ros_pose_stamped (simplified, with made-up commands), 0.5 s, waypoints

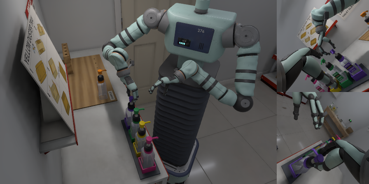R 404 -168 217, 2 -2 -100, 47 88 0, 33, tips 13 16 105, 18 61 105, 4 62 105. L 323 -66 227, 47 -29 -83, -67 49 -55, 81, tips 13 10 103, 18 -89 104, 4 -90 105. Base. Camera 1042 192 879, -68 -34 -65, -46 89 1
right_pose: {position: {x: 0.4045, y: -0.1677, z: 0.2174}, orientation: {x: 0.240, y: 0.971, z: -0.005, w: 0.013}}
right_gripper: {position: 0.0326}
right_thumb: {thumb_x: 0.0130, thumb_y: 0.0161, thumb_z: 0.1048}
right_index: {index_x: 0.0176, index_y: 0.0611, index_z: 0.1052}
right_middle: {middle_x: 0.0037, middle_y: 0.0615, middle_z: 0.1053}
left_pose: {position: {x: 0.3227, y: -0.0655, z: 0.2267}, orientation: {x: -0.439, y: 0.851, z: -0.248, w: 0.147}}
left_gripper: {position: 0.0806}
left_thumb: {thumb_x: 0.0128, thumb_y: 0.0105, thumb_z: 0.1032}
left_index: {index_x: 0.0176, index_y: -0.0890, index_z: 0.1043}
left_middle: {middle_x: 0.0035, middle_y: -0.0895, middle_z: 0.1051}
base: {forward: 0.0000, left: 0.0000, turn_left: 0.000}

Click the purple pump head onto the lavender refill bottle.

right_pose: {position: {x: 0.4045, y: -0.1677, z: 0.2094}, orientation: {x: 0.240, y: 0.971, z: -0.005, w: 0.014}}
right_gripper: {position: 0.0259}
right_thumb: {thumb_x: 0.0131, thumb_y: 0.0217, thumb_z: 0.1040}
right_index: {index_x: 0.0176, index_y: 0.0563, index_z: 0.1051}
right_middle: {middle_x: 0.0037, middle_y: 0.0568, middle_z: 0.1053}
left_pose: {position: {x: 0.3232, y: -0.0653, z: 0.2271}, orientation: {x: -0.439, y: 0.851, z: -0.248, w: 0.147}}
left_thumb: {thumb_x: 0.0127, thumb_y: 0.0103, thumb_z: 0.1033}
left_index: {index_x: 0.0174, index_y: -0.0885, index_z: 0.1045}
left_middle: {middle_x: 0.0036, middle_y: -0.0892, middle_z: 0.1052}
base: {forward: 0.0002, left: 0.0002, turn_left: 0.000}
